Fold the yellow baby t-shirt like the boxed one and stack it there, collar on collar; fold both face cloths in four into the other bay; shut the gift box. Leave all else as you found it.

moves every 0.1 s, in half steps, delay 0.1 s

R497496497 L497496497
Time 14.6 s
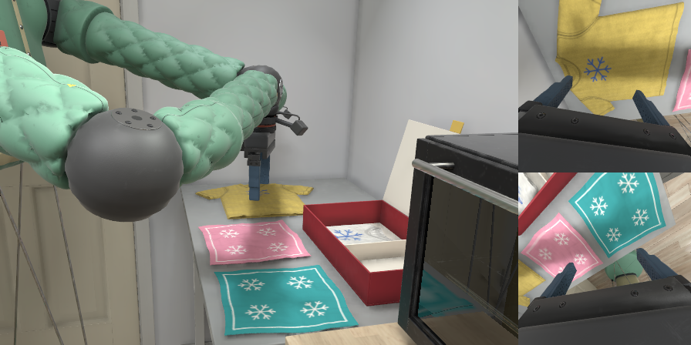C515 R501574485500600500482500402110e462528365 L504589634500600500482500402110e495522509

R496492498 L499492499
R497482500e501488504 L499480499e500488500
R497468500e501472504 L497466500e497474500
R499452499e500460503 L496452498e499460499
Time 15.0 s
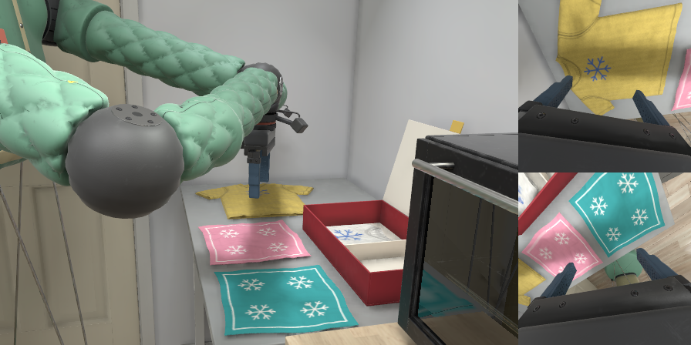C515 R502571485500600500482500402110e463525365 L504586634500600500482500402110e495519509

R496496498e498500504 L496496498e497500500
Re501522504 Le499524499
hold
hold
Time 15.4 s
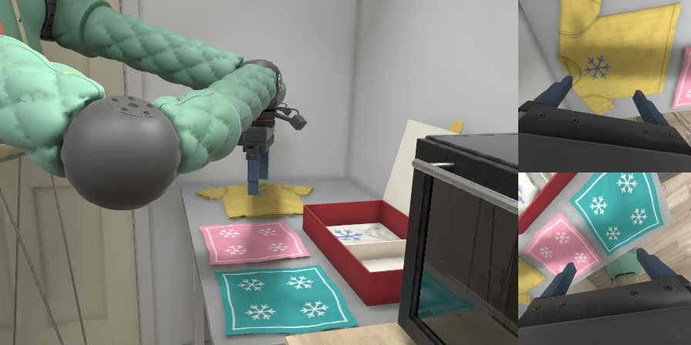C515 R501570485500600500482500402110e463525365 L504586634500600500482500402110e495519509

hold
hold
L496494498 E491500
E467501
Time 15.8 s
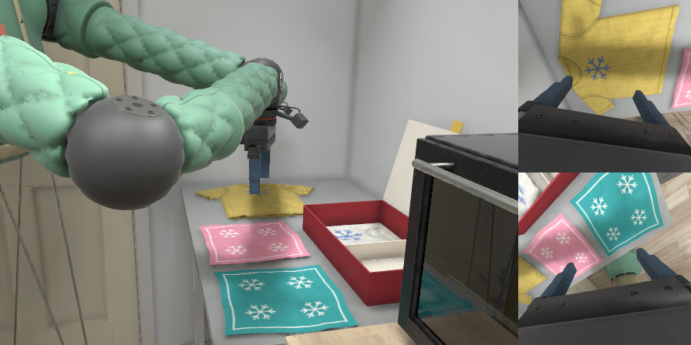C515 R501570485500600500482500402110e463525365 L504586634500600500482500402110e495519509

E434501
E400502
E376502
E365503
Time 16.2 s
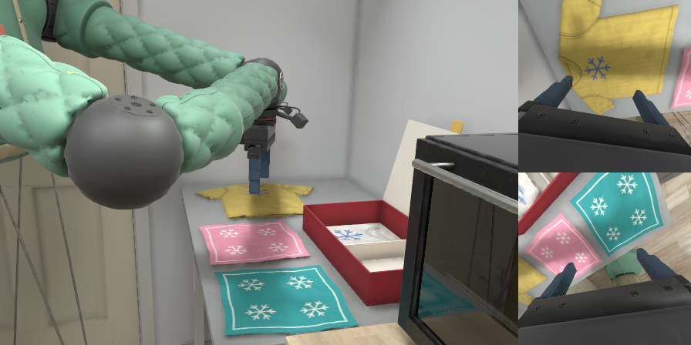C515 R501570485500600500482500402110e463525365 L504586634500600500482500402110e495519509

E369502
E389502
E423501
hold
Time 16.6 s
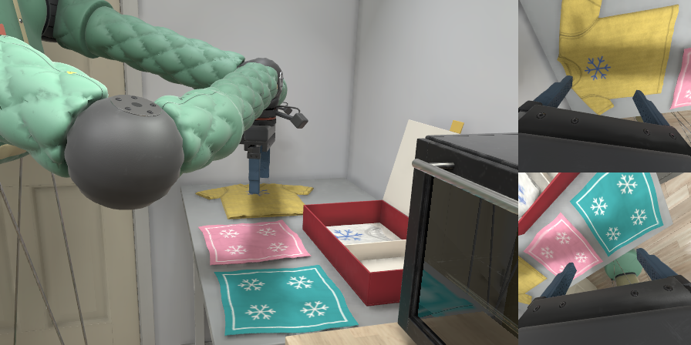C515 R501570485500600500482500402110e463525365 L504586634500600500482500402110e495519509

hold
hold
hold
hold
hold
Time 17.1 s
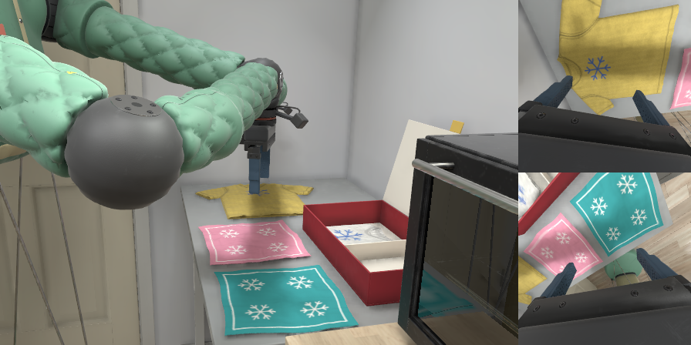C515 R501570485500600500482500402110e463525365 L504586634500600500482500402110e495519509

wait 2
R496498496
R495500492502500500500
R493502491e489520495
R491504487504498502500e483530492
R486506483504498502500e479534488
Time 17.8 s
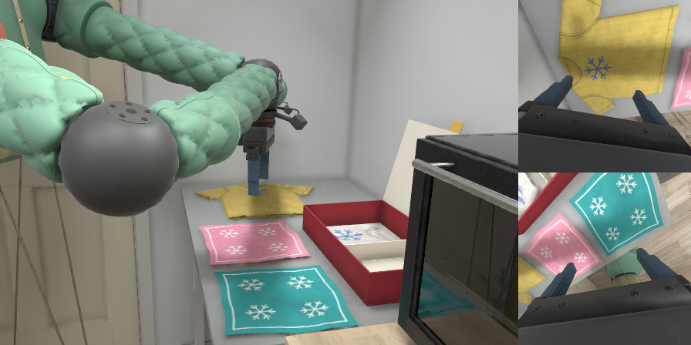C515 R500571483499600502482502402110e460528363 L504586634500600500482500402110e495519509

R486508477504500502500e476534484
R484508475506500501500e470542483
R483510471506498501500e464548477
R481512466506498501500e460550476
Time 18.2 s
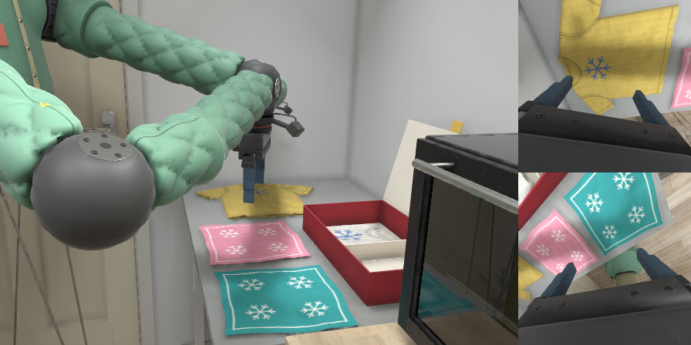C515 R498574478498600506483505402110e454536359 L504586634500600500482500402110e495519509

R478514462506500501500e455552474
R476516456506500501500e449552471
R475518452506500499500e443554471
R473518448504500500500e439554470
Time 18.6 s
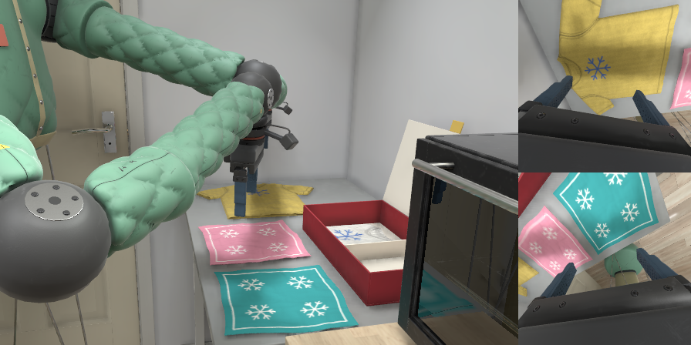C515 R493577469497599510484510402110e443547352 L504586634500600500482500402110e495519509

R471520442504500500500e433554468
R470520439504500500500e429552467
R468522435e427548467
R463522431502502500500e421546467
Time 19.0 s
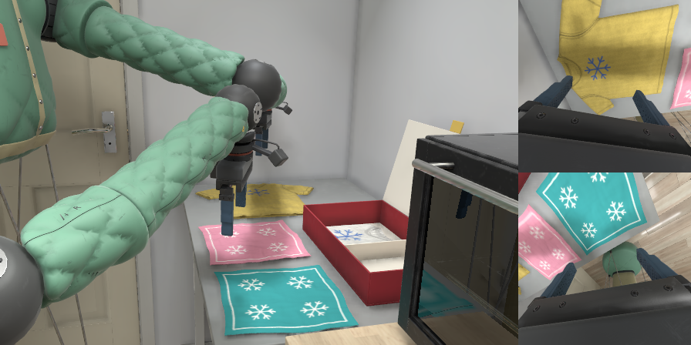C515 R487582456498599513483512402110e427558344 L504586634500600500482500402110e495519510

R463522429e418542465
R461522429e419538467
R459520429498500498500e421532469
R459518426496502498500e419528469
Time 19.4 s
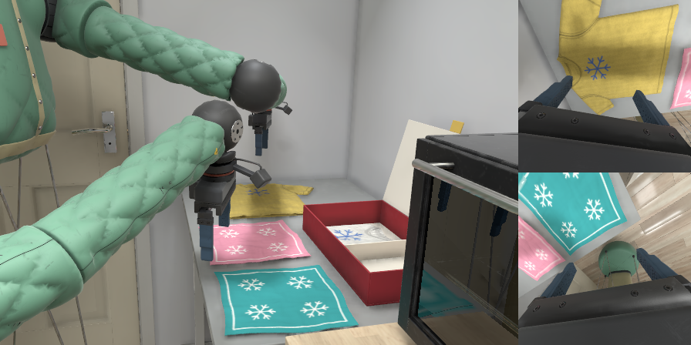C515 R479587441498599513483513402110e409566336 L504586634500600500482500402110e495519510

R457518428e421522471
R455516430496502498500e421518473 L498498500
R456514434494502499500e427514475
R458512434494500499500e431510476
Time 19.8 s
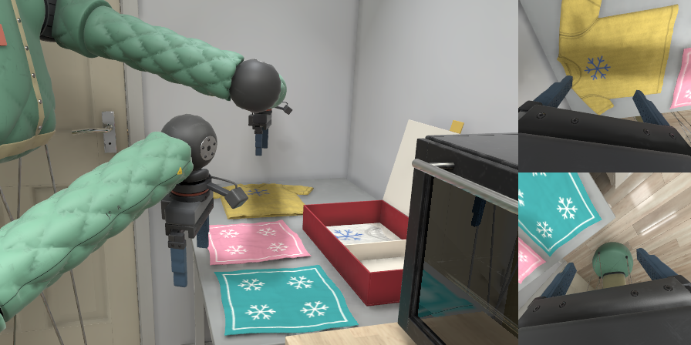C515 R470591426500599511481510402110e390570329 L504586634500600500482500402110e495519510

R458510440494500501500e438506480
R459506444492500501500e442502479
R461506447492500499500e446500483
R465504453494500499500e453500486
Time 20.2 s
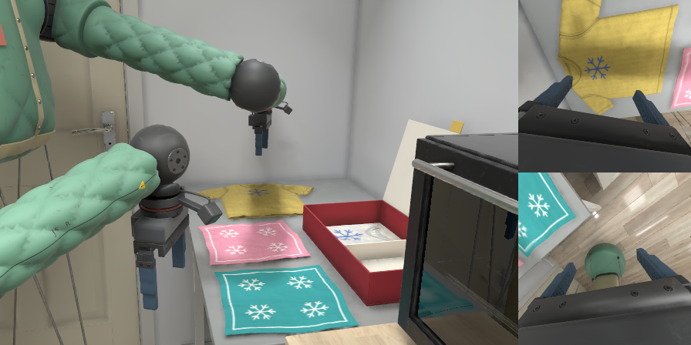C515 R462593413500600506482506402110e376570324 L504586634500600500482500402110e495519510

R468502457494500501500e457500488
R470500463494500501500e465498491
R473500470494500501500e473498492
R480498476e481498494
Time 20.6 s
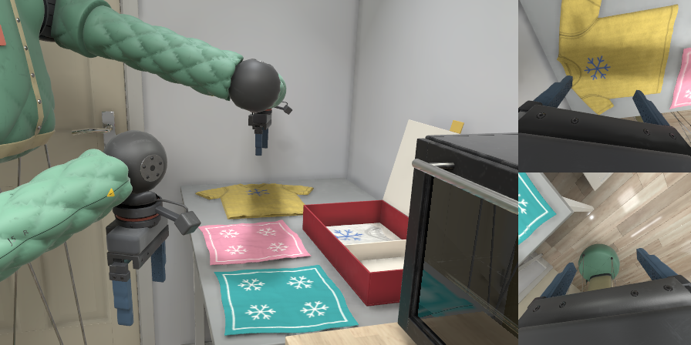C515 R455594404500600502482502402110e366569321 L504586634500600500482500402110e495519510

R484498483496498500500e488500497
R489496489e494500501
R491498495
hold
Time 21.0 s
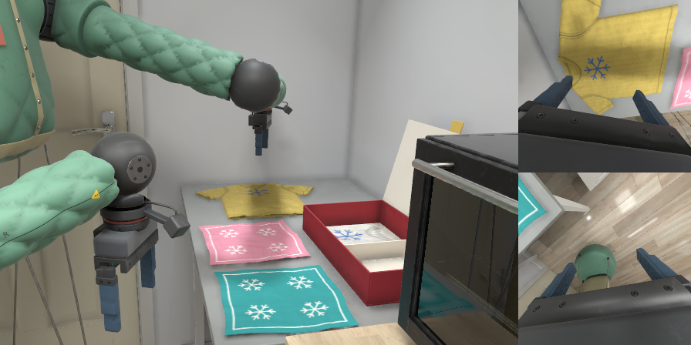C515 R454594402500600501482501402110e363569320 L504585633500600500482500402110e495519510

hold
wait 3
R496494502
hold
hold
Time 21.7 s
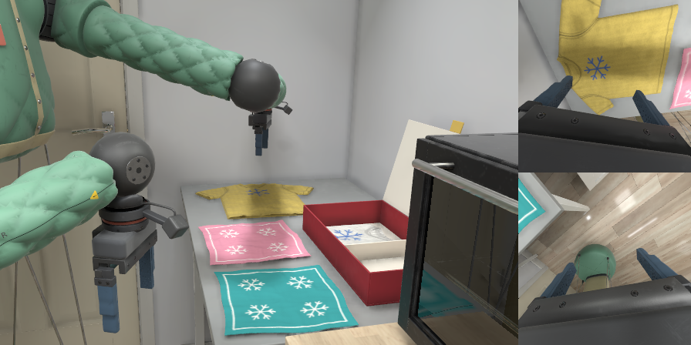C515 R453593402500600501482500402110e363569319 L504585633500600500482500402110e495519510

hold
R498494502 L498496502
R498484502e509492505 L498486502e500490498
R498468502e509474505 L498470502e498474498
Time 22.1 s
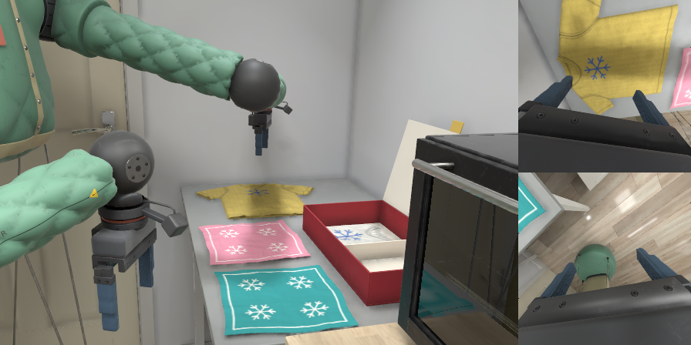C515 R453591402500600501482501402110e363568319 L504583633500600500482500402110e495518510

R498454502e508460503 L498454502e498460498
R496444502e510456503 L496444502e500454498
R496444502e512460503 L498446502e500454498
R498454502e511464505 L498456502e500460498
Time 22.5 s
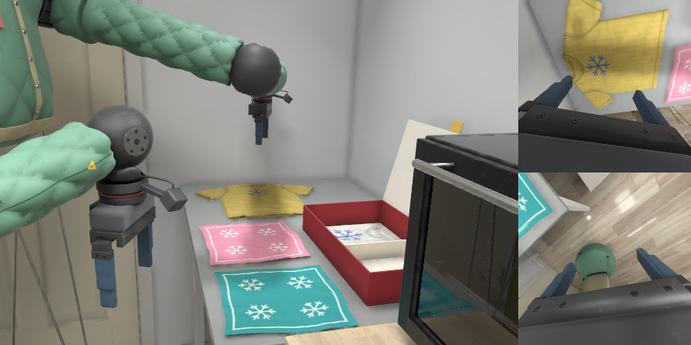C515 R453582402500600501482500402110e363559319 L504574634500600500482500402110e496508509

R500458500e509464505 L498460502e498462498
R500458500e508462503 L498458502e498462498
R498460502e508462503 L498460502e498464498
R498458502e509462505 L498460502e498462498
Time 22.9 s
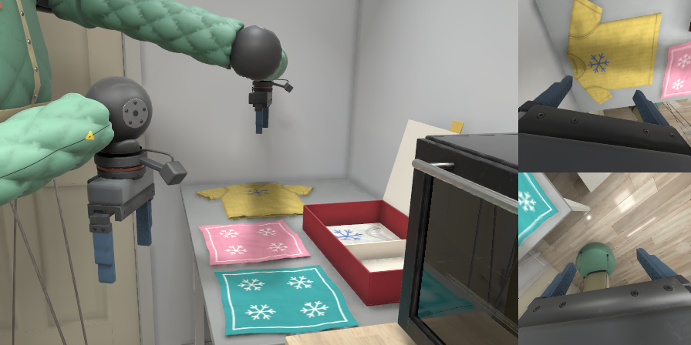C515 R453573402500600501482500402110e364550319 L504565634500600500482500402110e496500510

R498460502e507462505 L498462502e498464498
R498468502e503462506 L498470502e496468498
R496484502 L496486500
hold
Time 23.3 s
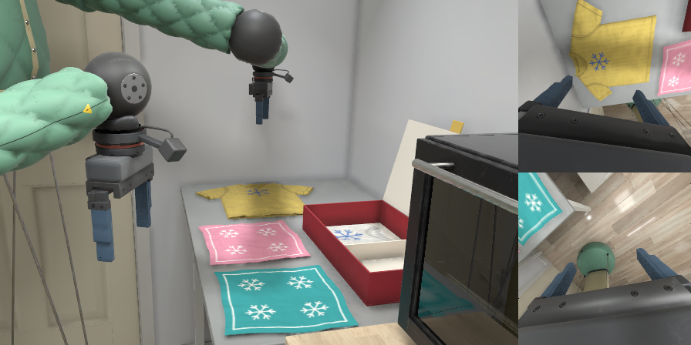C515 R453567402500600500482500402110e363542320 L504559634500600500482500402110e495493510

L498498502
hold
hold
hold
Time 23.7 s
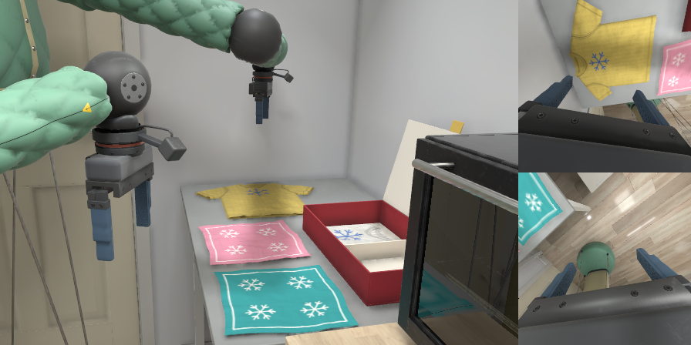C515 R453567402500600501482500402110e363543320 L504559634500600500482500402110e495493510

L496498502500502502500
L497498506501504506500
L497500510503510514500
L495500514506514522500e486540501
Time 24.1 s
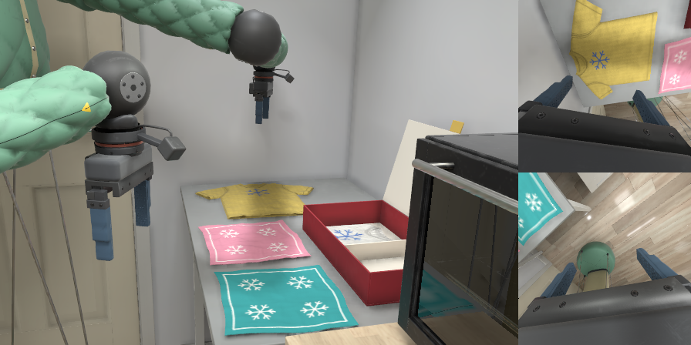C515 R453567402500600501482500402110e363543320 L504559634495600501479500402110e495495510

L496500518507520528500e480556502
L494500523509524535500e478562506
L494498525512526543500e474568506
L494492523512526547500e469574509
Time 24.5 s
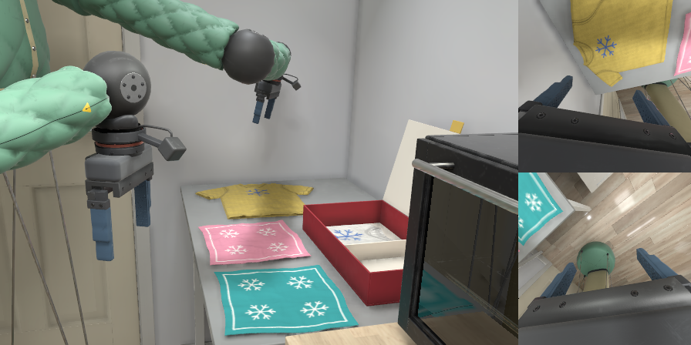C515 R453567402500600501482500402110e363543320 L503559639470595511462499407110e490507511

L498488520515528551500e465576511
L502488518515528555500e461578512
L505486514517526555500e459576512
L509486509517526555500e455576512
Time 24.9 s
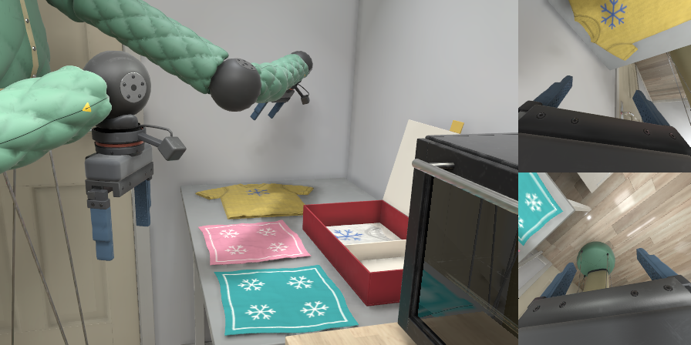C515 R453567402500600501482500402110e363543320 L504557642440575530447491416110e482523513

L514486503519524550500e457570512
L516486499518520546500e461560512
L516488495516518541500e465550513
L515492493513514535500e469540513
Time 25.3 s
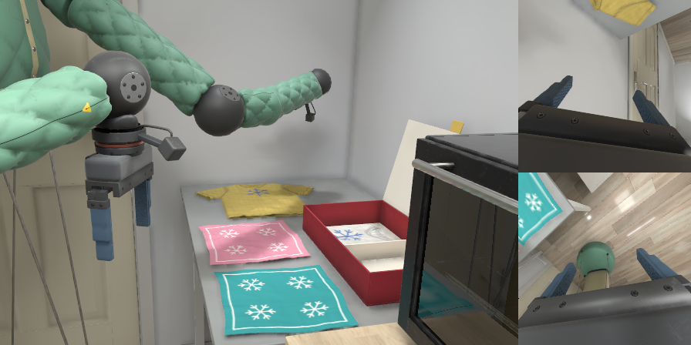C515 R453567402500600501482500402110e363543319 L508554641425546548439481423110e473536514

L511494493510510525500e477530512
L508496497508506517500e487520509
hold
L500498502500502502500
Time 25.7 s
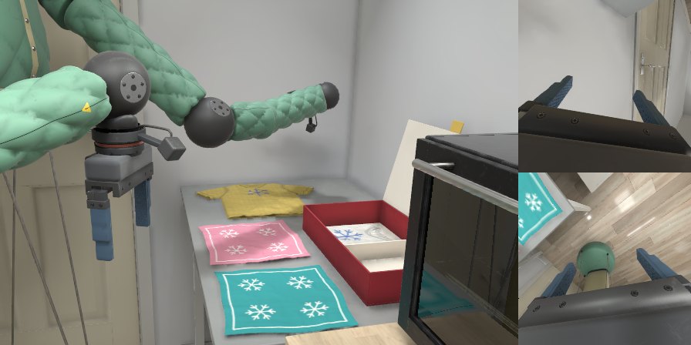C515 R453567402500600501482500402110e363543319 L510554640422532554438477425110e470541515

L498498502
hold
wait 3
L496498504
hold
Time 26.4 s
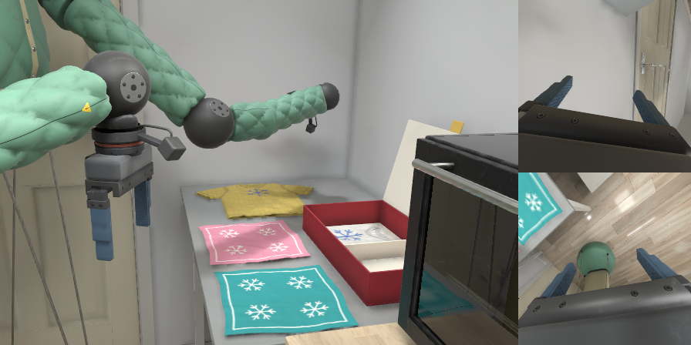C515 R453567402500600501482500402110e363543319 L510554640423532555437476426110e470541515

hold
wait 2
L497496506
L493492513502500500500
L492488521504502500500e496510522
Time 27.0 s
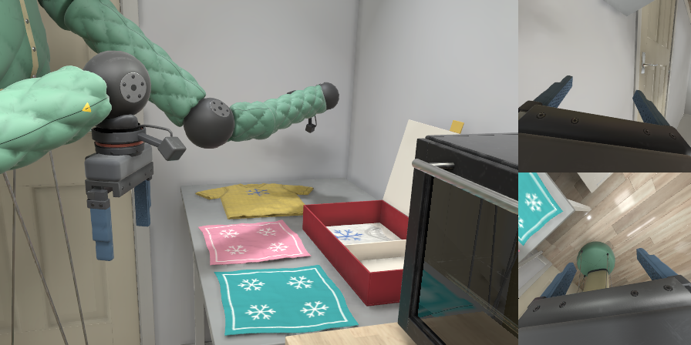C515 R453567402500600501482501402110e363543320 L509553641423532555437477426110e470542515

L491484529506504499500e491516529
L487478535506504501500e489520535
L488474539508504501500e487522537
L486468545510506501500e484526544
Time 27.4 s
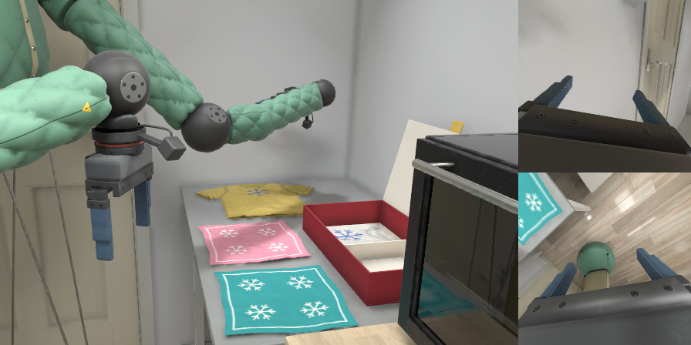C515 R453567402500600501482500402110e363543320 L507549648424528559436480426110e467546521

L487462549510508501500e478530548
L487456551512510503500e473532553
L487450553514512505500e469534557
L489446551516514504500e466536561
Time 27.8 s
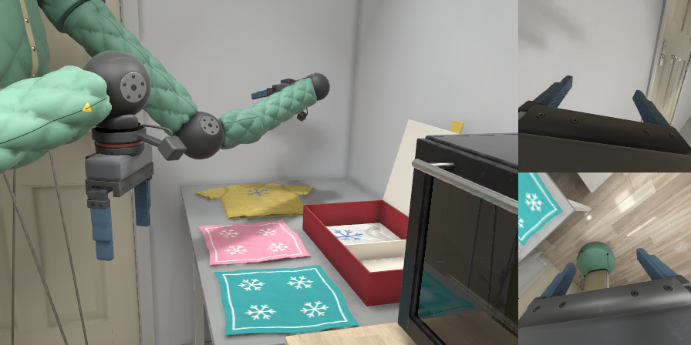C515 R453567402500600501482500402110e363542320 L505540658428521566431486429110e461553531

L493442549516514504500e462538566
L494436545519516506500e456538570
L500432540519520510500e451536573
L507432531519522512500e447534575
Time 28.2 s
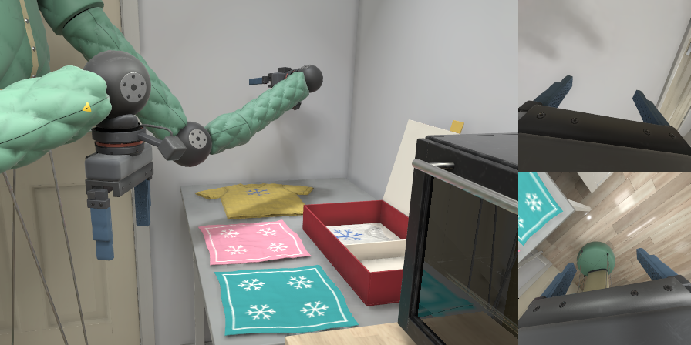C515 R453567402500600501482500402110e363543320 L505527667436509577423491437110e451562545

R498498500 L512430523521522512500e443532580
L517432512521526514500e439530582
L524434504522528518500e436528584
L531442491522528520500e434522585
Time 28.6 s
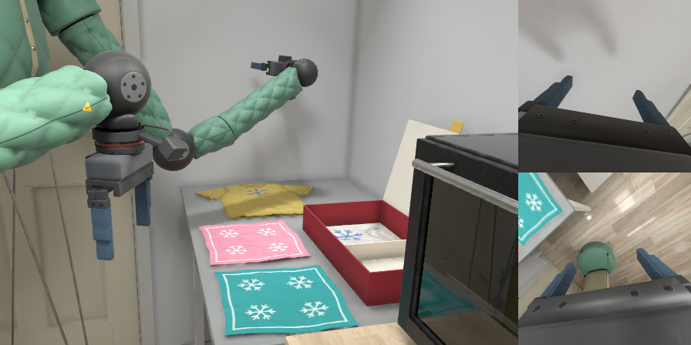C515 R453567402500600500482500402110e363543320 L509513670452490587414490451110e437569562

L536448479522530522500e432516587
L541456466520532524500e428512587
L544466456521532528500e428508587
L547472445521534532500e428502585
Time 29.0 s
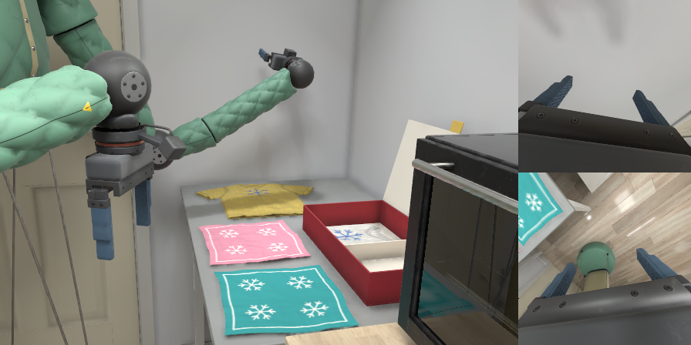C515 R453567402500600500482500402110e363543320 L518504664476470592407480469110e421572581

L550478435523536536500e428494587
L551486425526536540500e428488587
L550496413526538542500e430482587
L547508403526538544500e432478585
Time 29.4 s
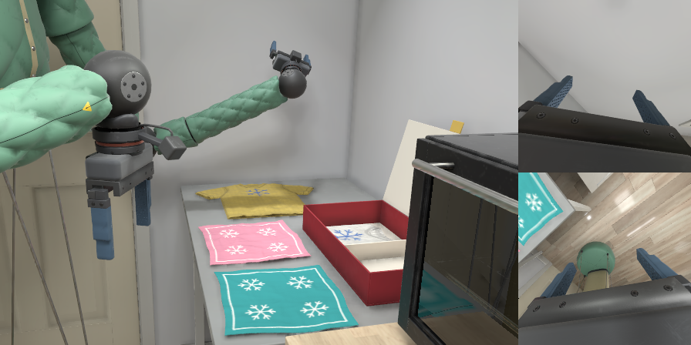C515 R453567402500600500482500402110e363543320 L531502645516451585412454491110e404571599

L541520398528536546500e437472580
L534536390528534546500e439468576
L524548387528534544500e444464571
L513560386528534542500e448464567
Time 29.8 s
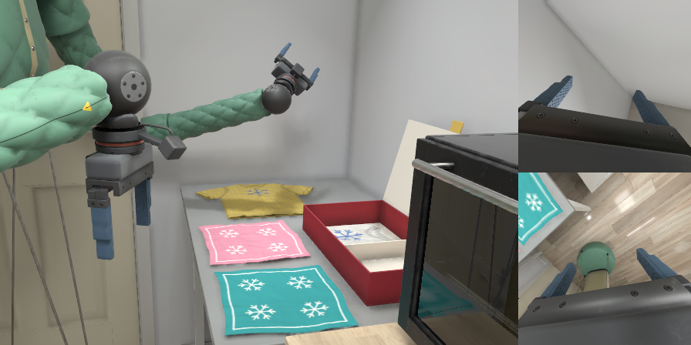C515 R453567402500600500482500402110e363543320 L537510625549446569427431498110e390564615

L503570385526534542500e452460565
L492574392524532540500e459460558
L482578395524530538500e463458556
L475578400523530534500e468460549
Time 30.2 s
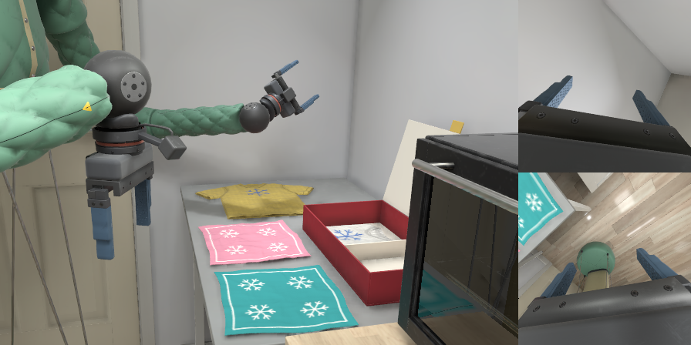C515 R453567402500600500482500402110e363543320 L536527601578455545451413498110e378556629

L467576409521528532500e472462545
L462576417519526530500e476464540
L459570426519524526500e481466536
L458564434516522525500e485468530
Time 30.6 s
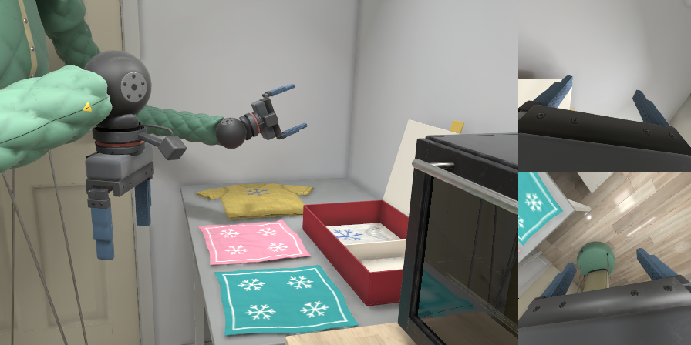C515 R453567402500600500482500402110e363543320 L529543584592469524469405494110e372548637

L500496500500500500500
hold
hold
L498494500
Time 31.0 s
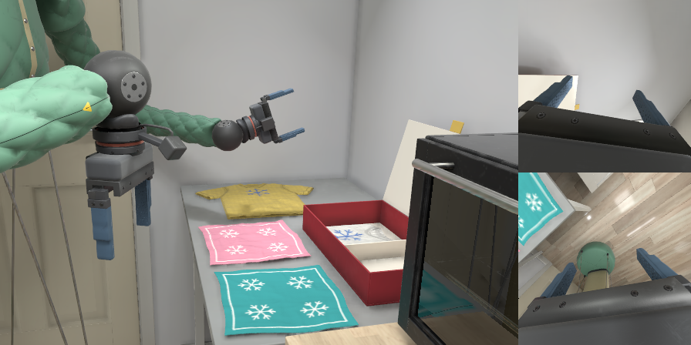C515 R453567402500600500482500402110e363543320 L529543584592469524469405494110e372548637

hold
hold
Le494522478
Le480542458
Le475552444
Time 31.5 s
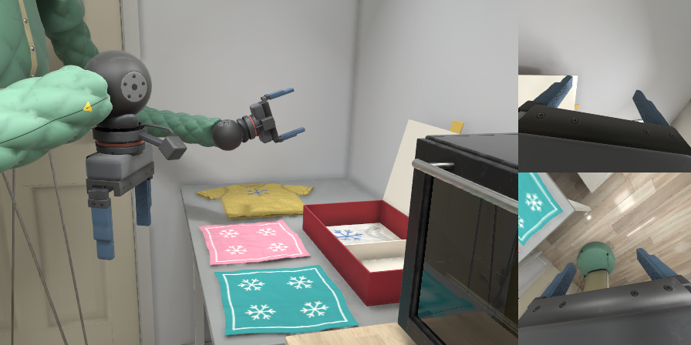C515 R453567402500600500482500402110e363543320 L530543584592469524470405494110e369552633

Le476552440
Le478550438
Le478550436
Le482546435
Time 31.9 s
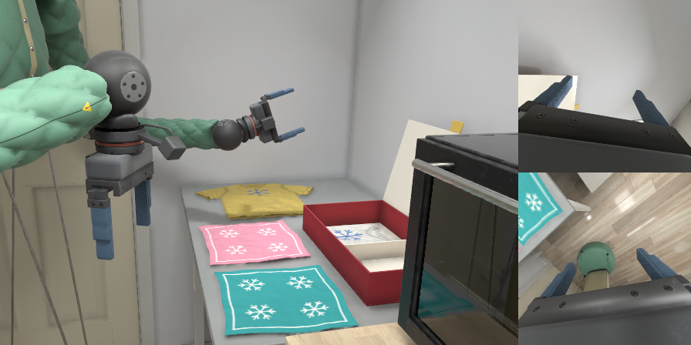C515 R453567402500600500482500402110e363543320 L529543584592469524469405494110e363562621

Le484546433
Le486544431
Le487544427
Le489540427
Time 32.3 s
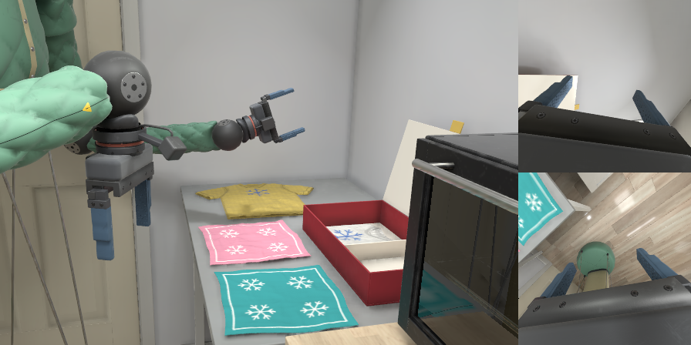C515 R453567402500600500482500402110e363543320 L529543584592469524469405493110e358572606

Le493536424
Le495536422
Le497534424
Le501524446
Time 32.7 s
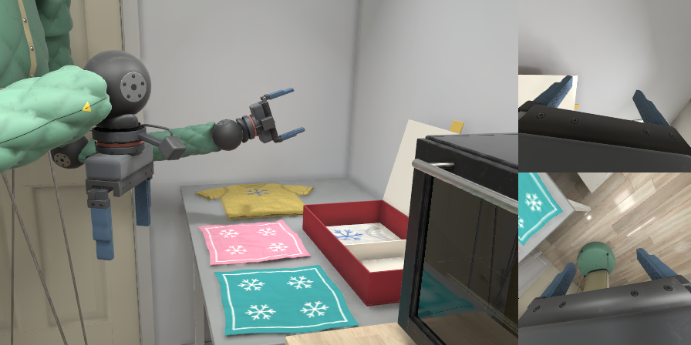C515 R453567402500600500482500402110e363543320 L529543584592469524469405494110e356579591

hold
hold
hold
L504498474512506501460
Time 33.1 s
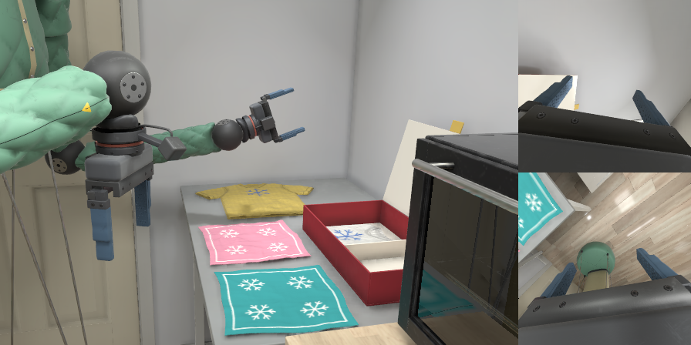C515 R453567402500600501482500402110e363543320 L529543584592469524469405493110e355580588

L509496445524512504460
L512496435531516505460
L510498433531516505460
L508500433530516503500
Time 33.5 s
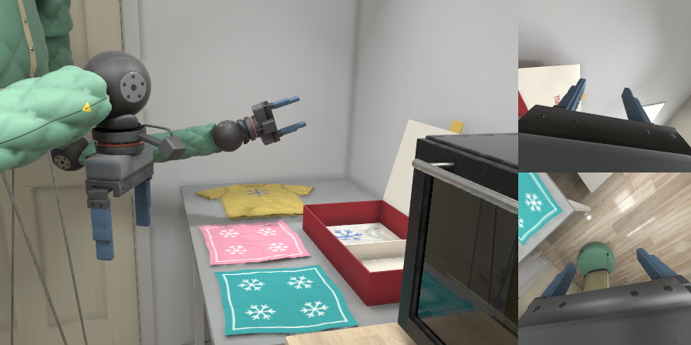C515 R453567402500600501482500402110e363543320 L532542571594468509471407477045e358578594

L506500433530516503500
L506502437530516503500
L504504437530516503500e527486532
L502506436530516503500e529486529
